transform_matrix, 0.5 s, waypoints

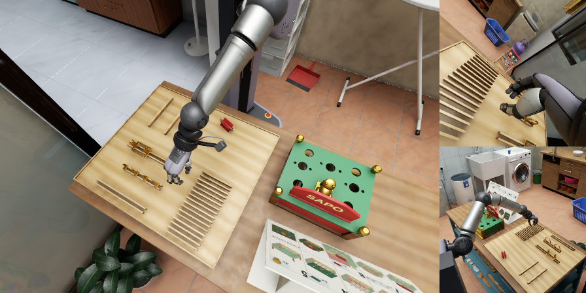R 259 -687 145, 1 0 -100, 7 -100 0, 20, tips 13 23 104, 20 55 106, 5 55 105, -9 34 55. Base. Camera 511 -772 748, -35 33 -88, 72 69 -3
matrix: 0.997 0.072 0.008 0.259 0.072 -0.997 -0.001 -0.687 0.008 0.001 -1.000 0.145; gripper: 0.020; thumb: 0.013 0.023 0.104; index: 0.020 0.055 0.106; middle: 0.005 0.055 0.105; ring: -0.009 0.034 0.055
base: 0.000 0.000 0.000

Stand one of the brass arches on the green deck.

matrix: 1.000 0.021 0.010 0.145 0.021 -1.000 0.004 -0.759 0.010 -0.003 -1.000 0.096; thumb: 0.013 0.022 0.104
